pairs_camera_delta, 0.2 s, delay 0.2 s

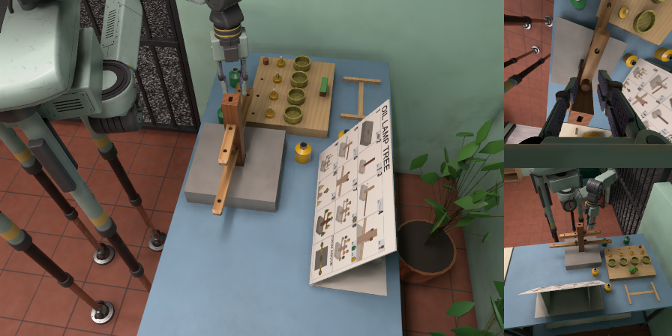R -47 -211 1058, 6 68 73, 99 -14 6, 33. Base. Camera 1033, -4 -58 -82

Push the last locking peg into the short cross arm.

position x=+17 y=-45 z=+48 rotation rx=+0.7 ry=+9.5 rz=+13.8 grip=+1 | base forward=+0 left=+0 turn_left=+0.0
